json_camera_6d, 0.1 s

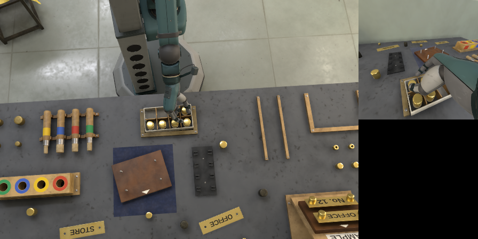R 19 -15 1180, 50 54 67, -55 80 -23, 16, tips 16 26 124, 15 69 126, 7 44 69. Base. Camera 1207, 1 -27 -96
{"arm": {"position": [0.019, -0.015, 1.180], "rotation": [0.663, 0.260, -0.702, -0.555, 0.800, -0.228], "gripper": 0.016, "thumb": [0.016, 0.026, 0.124], "index": [0.015, 0.069, 0.126], "middle": [0.007, 0.044, 0.069]}, "base": [0.000, 0.000, 0.000]}

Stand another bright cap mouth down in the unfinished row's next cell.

{"arm": {"position": [0.065, 0.011, 1.169], "rotation": [0.695, 0.209, -0.688, -0.488, 0.840, -0.238], "gripper": 0.016, "thumb": [0.015, 0.026, 0.125], "index": [0.015, 0.069, 0.126], "middle": [0.006, 0.045, 0.072]}, "base": [0.000, 0.000, 0.000]}
